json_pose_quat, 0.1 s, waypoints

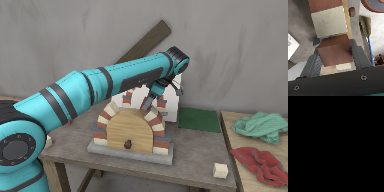R 453 -330 273, 11 45 -88, -97 24 0, 50. Base. Camera -253 -265 696, 88 -7 -48, -7 -100 2
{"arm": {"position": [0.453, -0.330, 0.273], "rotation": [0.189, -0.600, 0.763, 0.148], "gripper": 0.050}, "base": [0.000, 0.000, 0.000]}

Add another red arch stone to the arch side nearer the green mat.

{"arm": {"position": [0.453, -0.328, 0.259], "rotation": [0.187, -0.601, 0.764, 0.146], "gripper": 0.041}}
